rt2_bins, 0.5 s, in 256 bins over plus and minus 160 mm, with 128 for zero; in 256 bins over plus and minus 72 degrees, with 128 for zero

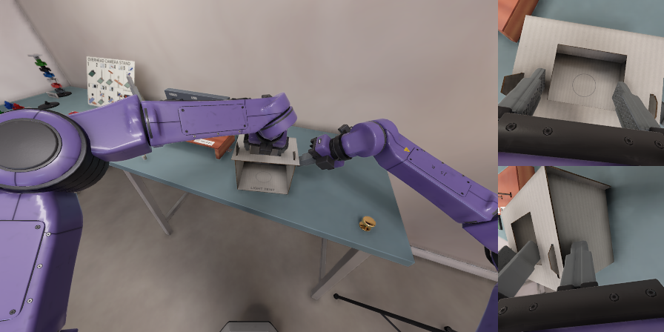R 557 -165 118, 44 55 -71, -8 -76 -64, 0. L 582 -48 154, 59 1 -81, -11 -99 -10, 94. Base. Head 0 42. Camera 132 0 479, 74 0 -67, 0 -100 0

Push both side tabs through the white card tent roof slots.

0 125 116 119 128 128 128 255 125 129 140 128 128 128 1 128 128 128 128 128
